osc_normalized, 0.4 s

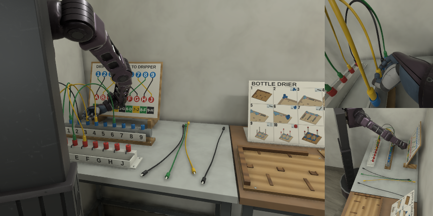R 429 -122 90, -68 50 -54, 55 83 6, 1, tips 16 30 90, 15 49 92, 6 38 53, -9 36 47, -18 35 42. Base. Camera -614 -226 420, 93 -25 -27, -27 -96 -1

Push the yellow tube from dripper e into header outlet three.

[0.002, 0.002, 0.002, 0.000, 0.000, 0.000, 0.95, -0.012, -0.136, 0.073, -0.032, 0.143, 0.100, 0.000, 0.000, 0.000, 0.000, 0.000, 0.000, 0.000, 0.000, 0.000, 0.000, 0.000, 0.000]
